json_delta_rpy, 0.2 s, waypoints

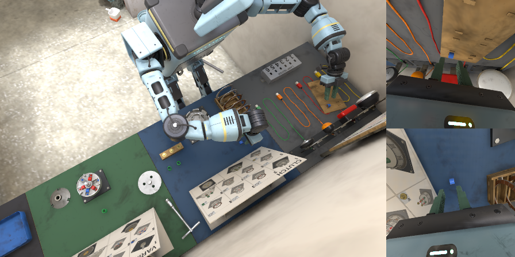R 546 -55 80, -1 -1 -100, -99 15 0, 29. L 622 458 62, 55 -18 -82, 33 94 1, 30. Base. Camera 686 -441 1053, -31 21 -93, 58 82 -1

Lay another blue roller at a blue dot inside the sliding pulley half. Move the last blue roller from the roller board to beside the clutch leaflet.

{"right": {"position": {"x": 1.4, "y": 3.8, "z": -9.0}, "rotation": {"roll": 0.0, "pitch": -0.3, "yaw": -0.1}}, "left": {"position": {"x": -0.1, "y": -0.2, "z": 0.3}}}
